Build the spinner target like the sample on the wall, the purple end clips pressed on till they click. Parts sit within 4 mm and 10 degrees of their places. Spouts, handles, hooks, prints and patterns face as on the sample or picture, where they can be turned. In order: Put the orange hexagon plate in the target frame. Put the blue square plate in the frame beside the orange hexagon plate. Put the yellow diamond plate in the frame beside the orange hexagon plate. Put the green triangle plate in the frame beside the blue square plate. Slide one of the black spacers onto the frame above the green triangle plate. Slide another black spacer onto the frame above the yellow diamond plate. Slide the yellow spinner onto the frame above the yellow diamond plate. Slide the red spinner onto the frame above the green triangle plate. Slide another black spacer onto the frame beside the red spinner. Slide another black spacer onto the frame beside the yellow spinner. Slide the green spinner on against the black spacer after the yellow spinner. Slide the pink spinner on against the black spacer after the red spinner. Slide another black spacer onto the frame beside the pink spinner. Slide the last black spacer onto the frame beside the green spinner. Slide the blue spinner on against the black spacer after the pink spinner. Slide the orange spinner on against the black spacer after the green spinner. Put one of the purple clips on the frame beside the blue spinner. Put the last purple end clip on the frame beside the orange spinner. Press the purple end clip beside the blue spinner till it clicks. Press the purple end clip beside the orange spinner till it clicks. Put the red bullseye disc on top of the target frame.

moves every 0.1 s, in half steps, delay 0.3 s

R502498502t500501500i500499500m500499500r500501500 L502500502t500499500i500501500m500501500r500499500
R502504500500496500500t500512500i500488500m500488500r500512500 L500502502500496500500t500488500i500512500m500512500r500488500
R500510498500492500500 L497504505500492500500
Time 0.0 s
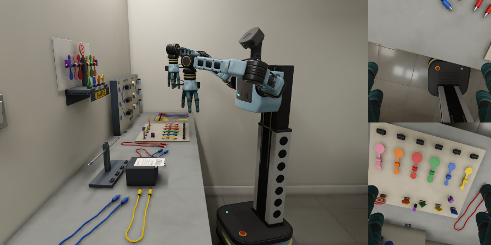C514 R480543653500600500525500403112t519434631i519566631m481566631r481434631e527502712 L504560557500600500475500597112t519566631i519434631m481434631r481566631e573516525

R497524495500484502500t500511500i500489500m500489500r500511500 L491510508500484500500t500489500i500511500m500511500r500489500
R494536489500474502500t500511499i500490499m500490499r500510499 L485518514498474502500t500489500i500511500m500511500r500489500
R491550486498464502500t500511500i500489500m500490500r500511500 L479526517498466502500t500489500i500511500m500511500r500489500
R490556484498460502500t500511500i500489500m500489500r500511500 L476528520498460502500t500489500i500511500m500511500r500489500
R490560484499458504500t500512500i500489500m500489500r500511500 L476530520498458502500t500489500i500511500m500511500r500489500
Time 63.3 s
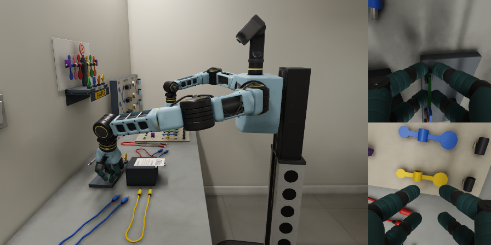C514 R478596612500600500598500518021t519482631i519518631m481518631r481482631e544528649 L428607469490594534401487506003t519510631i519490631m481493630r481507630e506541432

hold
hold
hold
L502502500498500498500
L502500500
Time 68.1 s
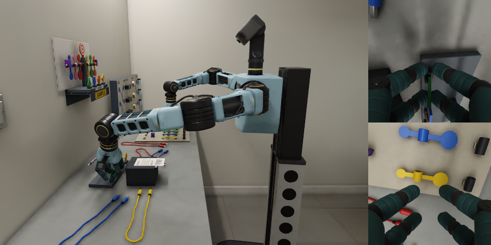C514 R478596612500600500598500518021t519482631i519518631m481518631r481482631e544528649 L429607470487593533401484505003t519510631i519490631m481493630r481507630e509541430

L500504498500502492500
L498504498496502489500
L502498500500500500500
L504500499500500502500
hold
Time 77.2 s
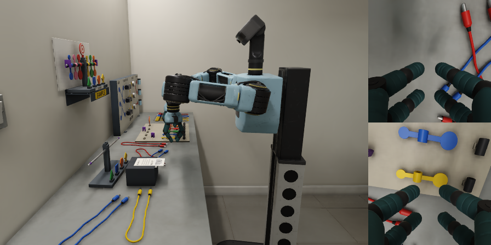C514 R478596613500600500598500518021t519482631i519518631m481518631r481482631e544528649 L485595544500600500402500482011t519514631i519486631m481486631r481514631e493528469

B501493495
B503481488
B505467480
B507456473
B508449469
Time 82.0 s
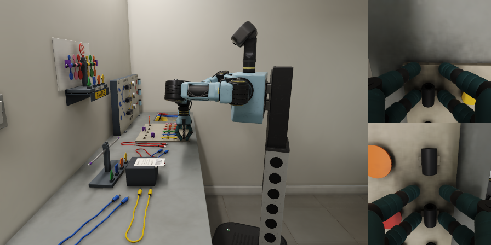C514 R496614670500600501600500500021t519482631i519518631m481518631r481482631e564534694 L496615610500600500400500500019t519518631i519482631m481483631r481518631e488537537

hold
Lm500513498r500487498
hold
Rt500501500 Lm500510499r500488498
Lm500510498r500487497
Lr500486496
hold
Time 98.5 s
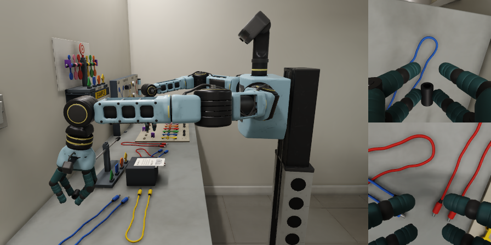C514 R457596587500600499486501599025t519479609i519521609m481521609r481479609e530532621 L423585408479598500402479493020t519518631i519482631m481483633r481510632e510531415

B499490478
hold
hold
hold
hold
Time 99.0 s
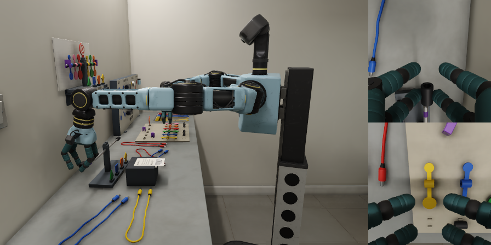C514 R473596616500600499500501600025t519479609i519521609m481521609r481479609e546532635 L413585444479598503403479508020t519518631i519482631m481483633r481510632e500531434

hold
L506504509
L506514509
L506524517
L506522527
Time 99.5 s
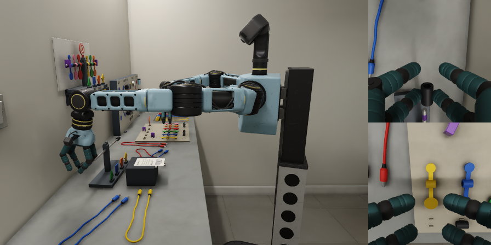C514 R472596615500600499500501600025t519479609i519521609m481521609r481479609e546532635 L412585442479598504403479508020t519518631i519482631m481483633r481510632e501531433

L507516531
L506506529
hold
L504498509
hold
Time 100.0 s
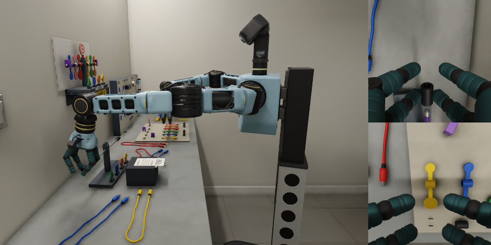C514 R472596615500600499500501600025t519479609i519521609m481521609r481479609e546532635 L413590447479598504402479508020t519518631i519482631m481483633r481510632e500532433

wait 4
L504496499
hold
hold
hold
L502498502
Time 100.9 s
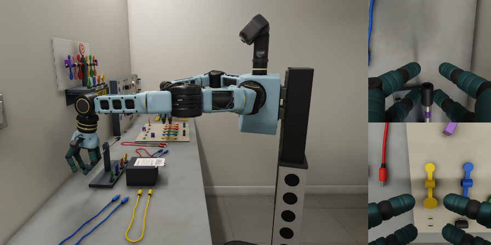C514 R472596615500600499500501600025t519479609i519521609m481521609r481479609e546532635 L413590448479598504402479508020t519518631i519482631m481483633r481510632e500532434

L502500502
hold
L502500502
L502500502
hold
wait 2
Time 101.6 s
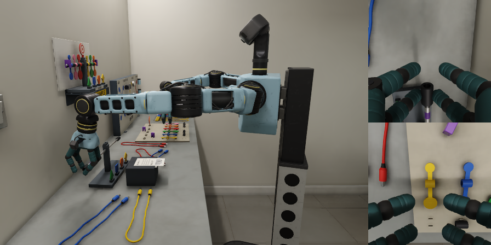C514 R472596615500600499500501600025t519479609i519521609m481521609r481479609e546532635 L413591448479598504402479508020t519518631i519482631m481483633r481510632e500532434

L503498503
L503496505
L504496511
L505496515
L507498521
L505498525
L506498529
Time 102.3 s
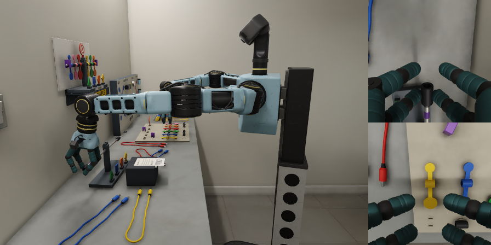C514 R472596615500600499500501600025t519479609i519521609m481521609r481479609e546532635 L413591449479598504402479508020t519518631i519482631m481483633r481510632e500532434

L505498532
L506498529
L505498523
hold
hold
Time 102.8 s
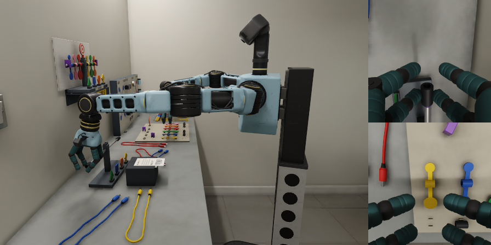C514 R472596615500600499500501600025t519479609i519521609m481521609r481479609e546532635 L413590455479598504403479508020t519518631i519482631m481483633r481510632e499532435

hold
L502500502
hold
hold
Lt500507502i500493502m500503500r500498500
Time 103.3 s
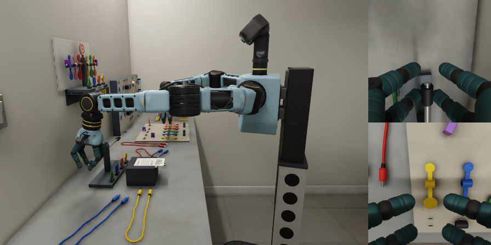C514 R472596615500600499500501600025t519479609i519521609m481521609r481479609e546532635 L413590457479598504403479508020t519518631i519482631m481483633r481510632e499532435

Lt500522504i500477504m500483503r500520505
Lt500536502i500462502m500463501r500543503
Lt500537498i500459498m500454497r500552498
Lt500528496m500464495r500540495
L504496501
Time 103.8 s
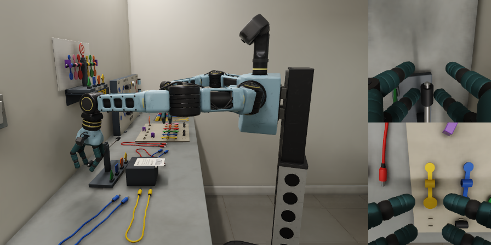C514 R472596615500600499500501600025t519479609i519521609m481521609r481479609e546532635 L413591457479598504402479508059t519538635i519464635m481470636r481526636e499532435

hold
Li500497499
R502502502 L502496502t500494500i500505500m500505500r500495500
R504512501 L504484501t500488500i500511500m500512500r500489500
R504526501 L505468505t500488500i500511500m500512500r500489500
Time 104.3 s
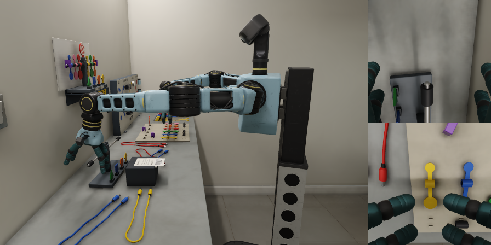C514 R472596615500600499500501600025t519479609i519521609m481521609r481479609e546532635 L413591457479598504403479508112t519566631i519435631m481435631r481565631e499532435

R507548503 L514452515500506500500t500489499i500510499m500511499r500490499
R507562505 L523446530498514498500t500489499i500510499m500511499r500490499
R507562505 L536456554497524497500t500488493i500511498m500511495r500489498
R507548503 L548472571495534495500t500486487i500512491m500512489r500488491
R504526501 L557488584495540495500t500484483i500514486m500518483r500486486
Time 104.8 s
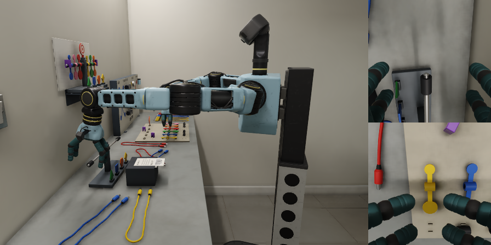C514 R472603615500600500500500600025t519479609i519521609m481521609r481479609e546535635 L415584459480598504403479511084t519549631i519449631m481450631r481551631e500530434

L560496589495544495500t500487486i500516483m500515484r500484483
L563498593495544495500t500490490i500513486m500511488r500487486e492488512
L563498593495544495500t500491495i500509490m500508492r500491490
R502500502 L563498593494544493500t500497498i500508494m500508496r500492494
L561500593494544493500t500496499i500504497m500503498r500496497
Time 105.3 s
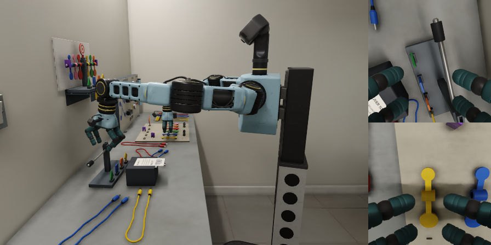C514 R473609615500600499500501600025t519479609i519521609m481521609r481479609e545538635 L426581477484599505410483540041t519527611i519470615m481472613r481530615e500528434

L561500593496546493500i500503499m500504500r500497499
L561502593497546495500t500499499i500502499m500502499r500498499
L563508593497544495500t500496498i500507497m500507497r500493497
L563518593495544495500t500498499i500503498m500503498r500497498
L563528593494544493500t500496498i500506497m500506497r500494497e473494555
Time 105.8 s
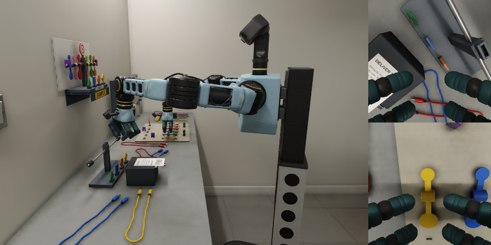C514 R473610615500600499500501600025t519479609i519521609m481521609r481479609e545538635 L439581498490599505428489568028t519521609i519477609m481478609r481523609e497526439

L561536593494544493500t500502502i500499502m500498502r500501502e473502557
L561540591495544495500t500502502i500498502m500497502r500502502e473506563
L560542589495544495500e475510565
L560542587497542495500e476510571
L557538582497538495500
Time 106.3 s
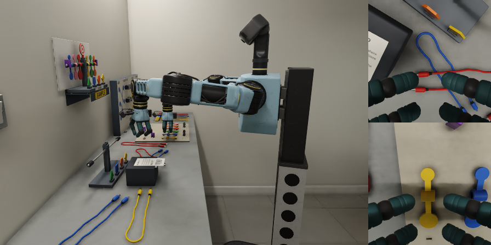C514 R473610615500600499500501600025t519479609i519521609m481521609r481479609e545538635 L452587519496600503455496589023t519520609i519481608m481482608r481519608e492526450

L544530564497530497500
L532520544498522498500
L517510523500512498500
hold
hold
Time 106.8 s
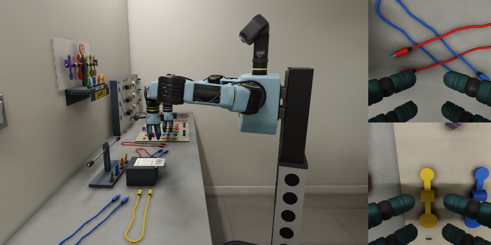C514 R473610616500600499500501600025t519479609i519521609m481521609r481479609e545538635 L463595535499600500480500598025t519520609i519480609m481480609r481520609e488528463

hold
hold
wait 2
R502498498 L502500498
hold
hold
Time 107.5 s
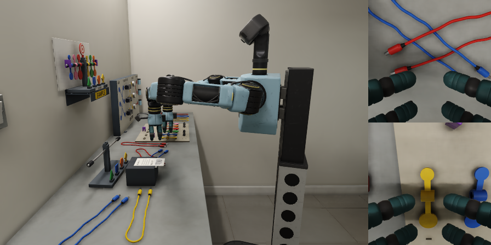C514 R473610615500600499500501600025t519479609i519521609m481521609r481479609e545538635 L464596536500600500482500598025t519520609i519480609m481480609r481520609e487528464

R502498498
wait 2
R502504498
R501514496502498502500
R501528496
R501540496
R502546498
R502544500
R502530500
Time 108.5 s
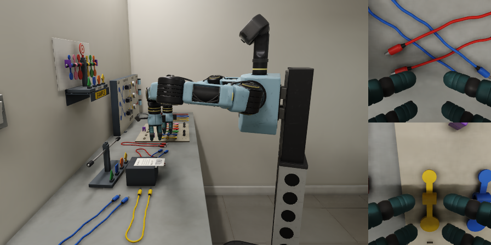C514 R472613615500600500499500600025t519479609i519521609m481521609r481479609e545540634 L464596536500600500482500598025t519520609i519480609m481480609r481520609e487528464

R502518500
hold
hold
hold
Rt500505500i500495500m500495500r500505500 L500500500
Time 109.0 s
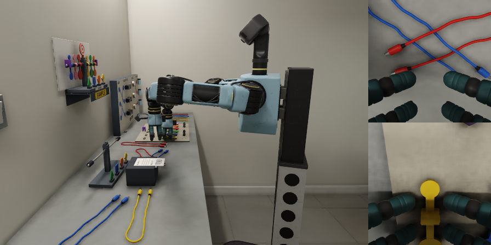C514 R472620615500600500499500600025t519479609i519521609m481521609r481480609e544543633 L464596536500600500482500598025t519520609i519480609m481480609r481520609e487528464

hold
Ri500495500
Rt500505500i500495500m500495500r500504500
Ri500495500r500504500
Rt500505501m500496501r500504501
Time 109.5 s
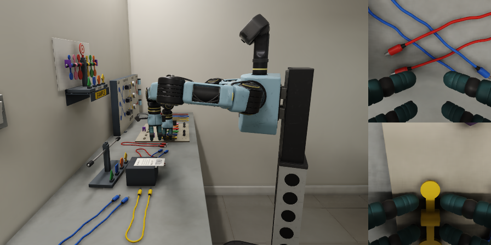C514 R472620615499600500499500600017t519483609i519516609m481517609r481484608e544543633 L463596536500600500482500598025t519520609i519480609m481480609r481520609e487528464

Rt500505501i500495501m500496501r500504501
Rt500505500i500495500m500496500r500504500
Rt500501500i500499500m500495500r500505500
Rm500499500r500501500
Rt500502498i500497498m500498498r500502498
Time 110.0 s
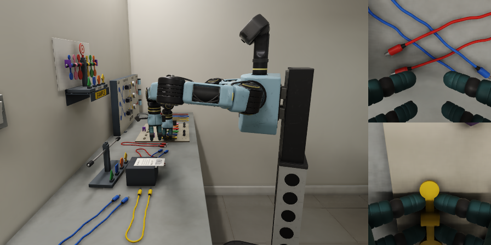C514 R472620614499600500499500600005t519490609i519511610m481511609r481489609e544543633 L463596536500600500482500598025t519520609i519480609m481480609r481520609e487528464

Rt500504497i500494496m500496496r500504496
Rt500505497i500492495m500494496r500506496
Ri500493496
Rm500495497
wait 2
R504496499 L502498510
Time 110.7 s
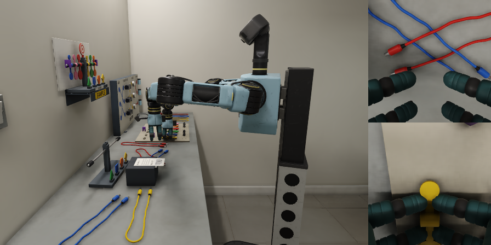C514 R472620615499600500499500600003t519491608i519510608m481510608r481490608e544543633 L463596536500600500482500598025t519520609i519480609m481480609r481520609e487528464

R504490499 L503500524
R502476502500502500500 L503500542
R501462506500504500500 L504498554
R502446518501510504500 L503498553
R504436530501518506500 L503498540
R506430546502528510500 L503498522
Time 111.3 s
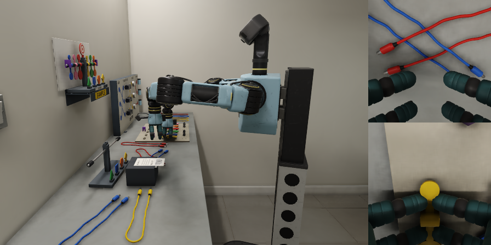C514 R472617615499600500500500600003t519491609i519510609m481510608r481490608e544541633 L463596543500600500482500598025t519520609i519480609m481480609r481520609e487529471

R504430558504534511500
R504430565504538511500
R504432567504540511500
R504432567505540513500
R504432567505540513500 L502500500
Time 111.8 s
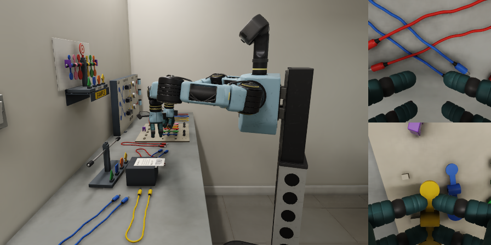C514 R472603625493600503521498598003t519491609i519510609m481510608r481490608e551535640 L464596548500600500482500598025t519520609i519480609m481480609r481520609e486529476

R504434565505538513500
R504440558504536511500e518474508
R502452547504528509500
R502468530503518505500
R501482516501510504500
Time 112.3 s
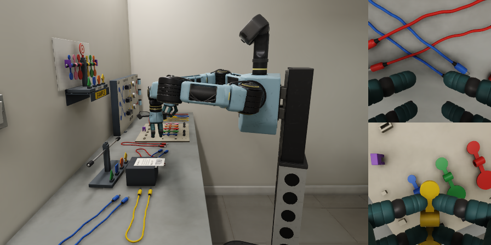C514 R472588641484598509549499587003t519491609i519510609m481510608r481490608e557529644 L464596548500600500482500598025t519520609i519480609m481480609r481520609e486529476

hold
R502496500
hold
hold
hold
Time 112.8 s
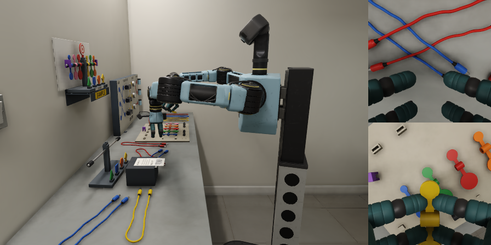C514 R472584645482598512557500582003t519491609i519510609m481510608r481490608e559527645 L464596548500600500482500598025t519520609i519480609m481480609r481520609e486529476

hold
R501498496
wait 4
B502495499
B506486496
B511475492
B515466489
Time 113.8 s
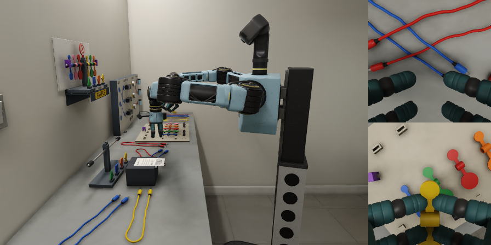C514 R472584645482598512557500582003t519491609i519510609m481510608r481490608e559527645 L463596548500600500482500598025t519520609i519480609m481480609r481520609e486529477

B519458486
B522450484
B524445483
B525441482
B526439480
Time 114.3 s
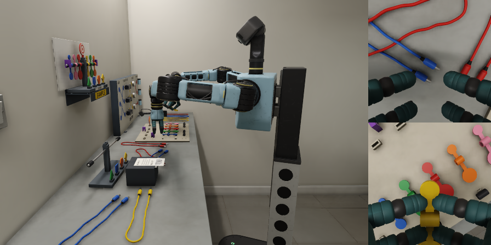C514 R476584668483598512560500580003t519491609i519510609m481510608r481490608e563527668 L463596572500600500486500599025t519520609i519480609m481480609r481520609e483529503

B527439480
B526440481
B524443482
B522448484
B520455486
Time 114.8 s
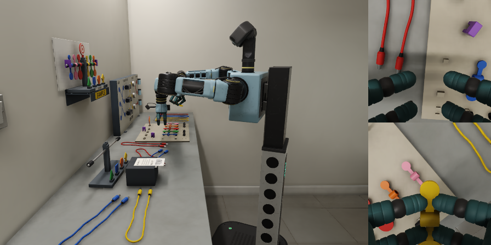C514 R484584711484598513565500576003t519491609i519510609m481510608r481490608e571527705 L465596616500600500493500600025t519520609i519480609m481480609r481520609e480529546

B517463488
B513472491
B508482494
B503492497
hold
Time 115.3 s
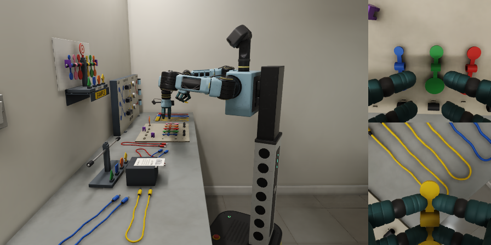C514 R493584744484598514569501572003t519491609i519510609m481510608r481490608e579527730 L469596650500600499499501600025t519520609i519480609m481480609r481520609e480529576

hold
hold
hold
hold
hold
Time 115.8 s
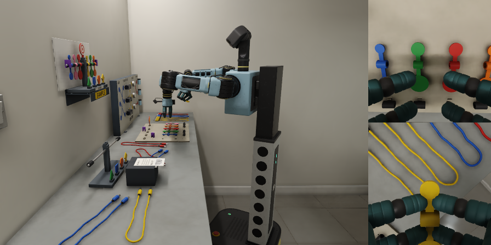C514 R495584747485598515570500572003t519491609i519510609m481510608r481490608e580527733 L470596654500600500499500600025t519520609i519480609m481480609r481520609e480529579

hold
hold
hold
hold
L504512507
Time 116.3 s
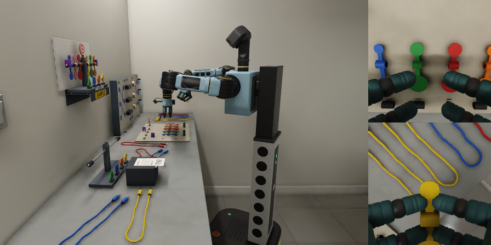C514 R495584748485598514570500572003t519491609i519510609m481510608r481490608e580527733 L470596654500600500499500600025t519520609i519480609m481480609r481520609e480529579

L507526521
L510548539
L513562552
L512560548
L512546536
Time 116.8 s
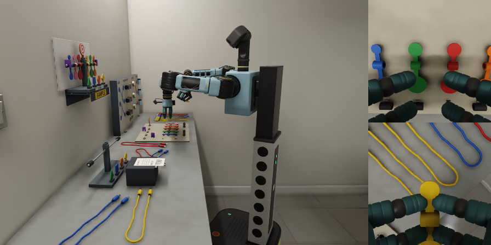C514 R495584748485598515570500572003t519491609i519510609m481510608r481490608e580527733 L470599657500600500499500600025t519520609i519480609m481480609r481520609e480532583

L506526519
L504510507
L502502500
hold
hold
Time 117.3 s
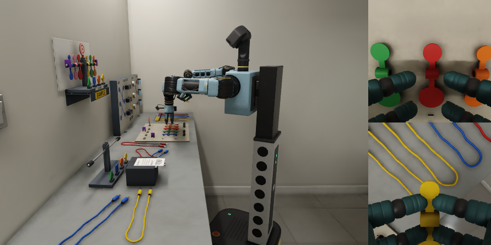C514 R495584748485598514570500572003t519491609i519510609m481510608r481490608e580527733 L472609666500600499500501600025t519520609i519480609m481480609r481520609e483537592

L502506498
L502514498
L502530498502502500500
L502540498
L502546498
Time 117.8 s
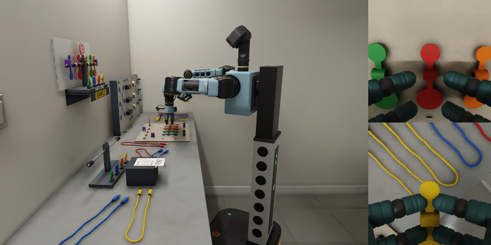C514 R495584748485598514570500572003t519491609i519510609m481510608r481490608e580527733 L472610666500600500499500600025t519520609i519480609m481480609r481520609e483537592

L502544498
L500532498500500502500
L502518498
L502506498
hold
